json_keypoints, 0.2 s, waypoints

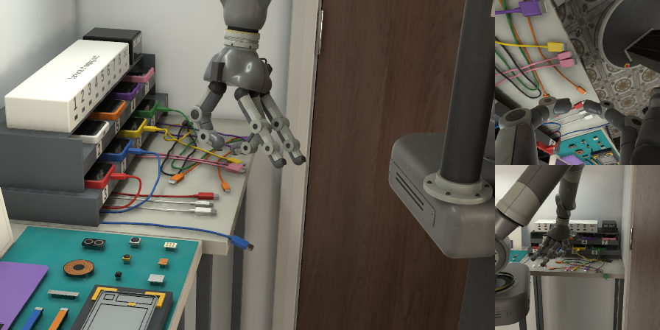R 283 416 913, -18 12 -98, -71 -70 4, 18, tips 0 -22 158, 30 125 157, 0 20 160, -30 125 157. Base. Camera -944 607 1415, 90 -17 -39, -17 -99 4
{"arm": {"points": [304.4, 401.3, 1030.5, 296.3, 429.6, 912.6, 268.9, 402.8, 914.3], "thumb": [0.0, -22.0, 157.6], "index": [30.3, 124.6, 157.0], "middle": [0.0, 19.7, 159.9], "ring": [-30.3, 124.8, 156.9]}, "base": [0.0, 0.0, 0.000]}

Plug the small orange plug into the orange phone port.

{"arm": {"points": [275.7, 404.6, 1018.0, 264.5, 430.3, 899.7, 240.2, 400.6, 901.8], "thumb": [0.0, -21.8, 157.5], "index": [30.3, 124.3, 156.8], "middle": [0.0, 19.6, 160.0]}, "base": [0.1, 0.0, 0.000]}
